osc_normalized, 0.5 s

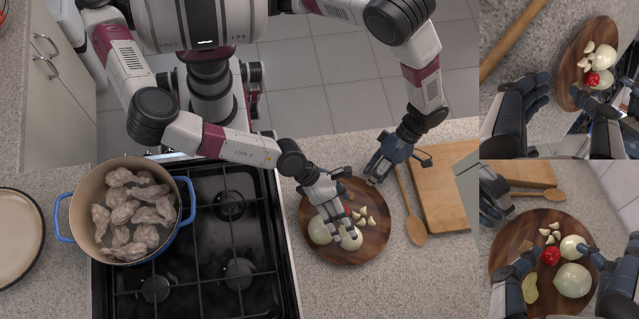R 588 305 77, 44 64 -63, 89 -24 39, 56, tips 0 -38 145, 23 103 129, 0 36 147, -23 97 134. L 510 409 41, 43 -44 -79, 56 -55 61, 31, tips 0 25 145, 23 -23 146, 0 -23 146, -23 -23 146. Camera 792 -1 1100, -34 5 -94, 14 99 0

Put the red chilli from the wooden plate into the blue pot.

[0.004, 0.002, -0.161, 0.000, 0.000, 0.000, 0.11, 0.000, 0.000, 0.000, 0.000, 0.000, 0.000, 0.000, 0.000, 0.000, 0.000, -0.002, 0.008, 0.030, -0.028, -0.067, 0.000, 0.000, 0.000, 0.70, 0.000, -0.032, -0.002, 0.000, 0.039, 0.000, 0.000, 0.039, 0.000, 0.000, 0.039, 0.000]
